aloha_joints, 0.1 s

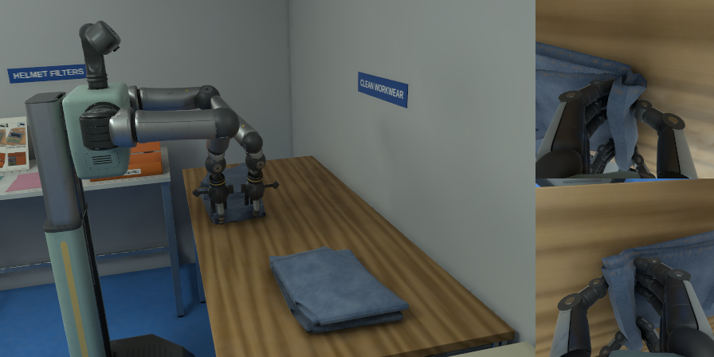R joints 90 6 -116 101 -52 -8 95, 422 76 824, 3 21 -98, 2 98 21, 32, tips 0 -27 145, 23 21 147, 0 23 147, -23 22 147. L joints 92 0 -125 70 -71 11 -110, 555 77 822, -3 23 -97, -2 -97 -23, 14, tips 0 10 140, 23 -18 145, 0 -22 145, -23 -19 145. Torso joints 752. Base. Camera 255 -1683 1558, 19 93 -32, 98 -22 -5
[1.614, -0.007, -2.182, 1.223, -1.241, 0.195, -1.920, 0.11, 0.000, 0.010, 0.140, 0.023, -0.018, 0.145, 0.000, -0.022, 0.145, -0.023, -0.019, 0.145, 1.574, 0.101, -2.032, 1.771, -0.904, -0.135, 1.653, 0.26, 0.000, -0.027, 0.145, 0.023, 0.021, 0.147, 0.000, 0.023, 0.147, -0.023, 0.022, 0.147, 0.752, 0.000, 0.000, 0.000]

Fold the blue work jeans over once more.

[1.609, -0.027, -2.196, 1.201, -1.256, 0.199, -1.923, 0.00, 0.000, 0.000, 0.137, 0.023, -0.011, 0.144, 0.000, -0.012, 0.144, -0.023, -0.011, 0.144, 1.562, 0.123, -2.031, 1.780, -0.870, -0.148, 1.631, 0.18, 0.000, -0.021, 0.145, 0.023, 0.016, 0.147, 0.000, 0.017, 0.147, -0.023, 0.016, 0.147, 0.751, 0.000, 0.000, 0.000]
